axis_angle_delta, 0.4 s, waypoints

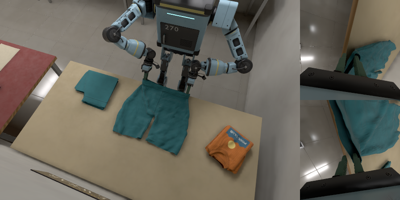R 335 -168 39, 56 0 -83, 83 -1 56, 20. L 341 174 38, 54 0 -84, 84 1 54, 24. Base. Camera 1062 162 1239, -42 -17 -89, -33 94 -3

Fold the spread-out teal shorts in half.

right position: -3.0 -0.3 5.1; rotation: -0.29 0.52 0.81 4.3
left position: -3.2 -0.1 5.2; rotation: -0.17 0.48 0.86 4.0; gripper: 2.7
base: 0.0 0.0 0.0
